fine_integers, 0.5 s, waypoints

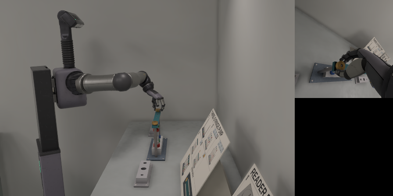R 473 -249 188, 0 1 -100, 47 -88 -1, 25, tips 11 20 104, 21 58 105, 6 58 105, -8 35 48. Base. Camera -210 -1712 604, 38 90 -21, 92 -40 -4
47274,-24862,18752,-30421,-7576,-75,2481,1112,2045,10425,2053,5773,10483,559,5799,10504,-797,3472,4830,0,0,0

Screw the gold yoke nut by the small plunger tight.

47253,-24904,18724,-30384,-7855,64,2832,1165,1926,10421,2052,5931,10480,559,6074,10502,-793,3425,4821,-4,5,-1
